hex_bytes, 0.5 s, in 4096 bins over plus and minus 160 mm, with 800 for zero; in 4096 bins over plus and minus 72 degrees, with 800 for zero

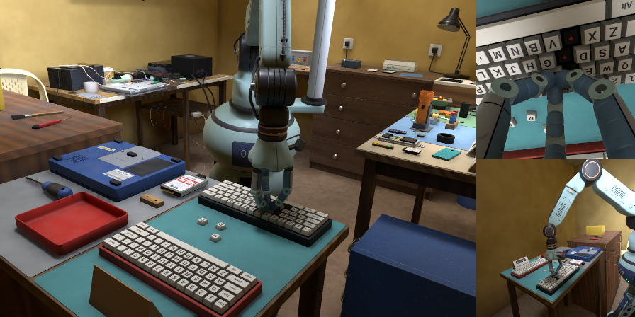R 76 390 763, 0 100 0, 20 0 -98, 0, tips 0 -9 147, 7 3 147, -6 3 147. Base. Camera 1257, 1 35 94, 100 -3 0

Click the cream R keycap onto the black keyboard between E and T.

5268487377FD801913D6E80077880D89185281077A853810800800800
